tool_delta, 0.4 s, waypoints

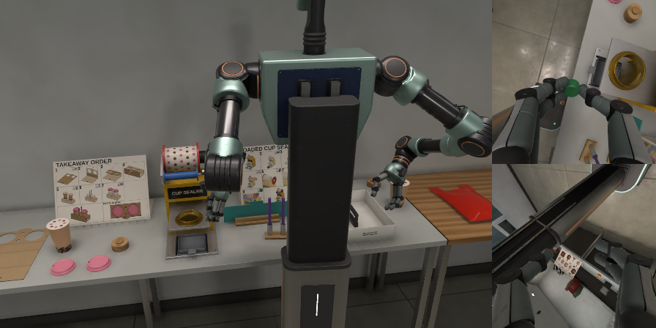R 463 729 1251, -53 58 -61, 75 66 -2, 63, tips 0 -41 145, 12 39 147, -12 40 147. L -153 761 1230, -40 92 -4, -33 -11 94, 13, tips 0 14 144, 12 -15 146, -12 -17 146. Base. Camera 1760, -1 42 91, 100 3 0

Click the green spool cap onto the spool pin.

R500499500500500500501t500500500i500501500m500501500 L501500501500499500487t500474486i500522490m500523490 B497411500
